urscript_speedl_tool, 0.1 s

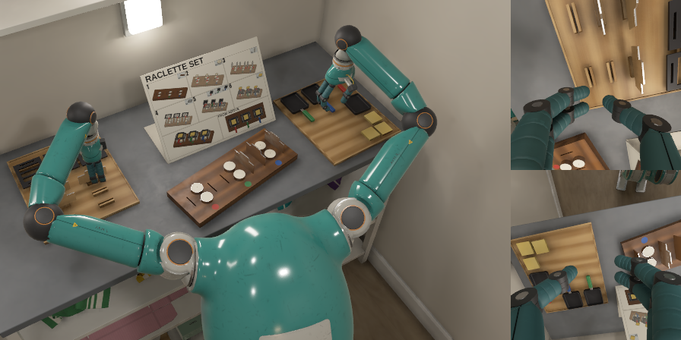R 289 1177 1275, -1 100 0, -91 0 -42, 46, tips 0 -32 145, 12 31 146, -12 31 147. L -405 1294 1066, 2 100 -1, -26 1 96, 16, tips 0 17 145, 12 -16 146, -12 -16 146. Base. Camera 1431, 3 76 65, 100 -4 0

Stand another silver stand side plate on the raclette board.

speedl(in_tool([0.000, 0.000, 0.000, 0.00, 0.00, 0.00]), a=5) # right
rq_move(161) # right
set_thumb([0.000, 0.000, 0.000]) # right
set_index([0.000, 0.000, 0.000]) # right
set_middle([0.000, 0.000, 0.000]) # right
speedl(in_tool([0.224, 0.009, 0.003, -0.05, -0.01, -0.48]), a=5) # left
rq_move(224) # left
set_thumb([0.000, 0.000, 0.000]) # left
set_index([0.000, 0.000, 0.000]) # left
set_middle([0.000, 0.000, 0.000]) # left
set_base([0.000, 0.000, 0.00])
